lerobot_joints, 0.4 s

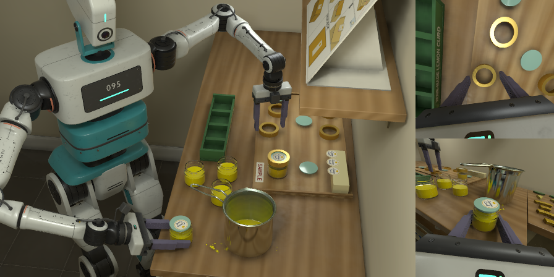R joints 54 47 -83 96 -40 18 -83, 511 -18 21, 32 88 -34, 94 -34 0, 67. L joints 80 105 -89 112 89 -81 -19, 285 530 40, 0 0 -100, 43 90 0, 86. Torso joints 370. Base. Camera 1497 -656 1290, -63 47 -61, 61 80 -1
{"right_j1.pos": 54.4, "right_j2.pos": 47.3, "right_j3.pos": -83.2, "right_j4.pos": 95.7, "right_j5.pos": -39.5, "right_j6.pos": 18.3, "right_j7.pos": -82.7, "right_grip.pos": 52, "left_j1.pos": 79.6, "left_j2.pos": 105.4, "left_j3.pos": -88.5, "left_j4.pos": 112.0, "left_j5.pos": 89.5, "left_j6.pos": -81.1, "left_j7.pos": -18.7, "left_grip.pos": 67, "t1.pos": 369.7, "forward.pos": 0.0, "left.pos": 0.0, "turn_left.pos": 0.0}

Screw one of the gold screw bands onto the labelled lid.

{"right_j1.pos": 54.4, "right_j2.pos": 47.2, "right_j3.pos": -83.3, "right_j4.pos": 95.7, "right_j5.pos": -39.6, "right_j6.pos": 18.2, "right_j7.pos": -82.8, "right_grip.pos": 42, "left_j1.pos": 78.2, "left_j2.pos": 105.1, "left_j3.pos": -90.5, "left_j4.pos": 111.7, "left_j5.pos": 88.5, "left_j6.pos": -77.8, "left_j7.pos": -18.6, "left_grip.pos": 67, "t1.pos": 369.7, "forward.pos": -0.2, "left.pos": 0.0, "turn_left.pos": 0.0}
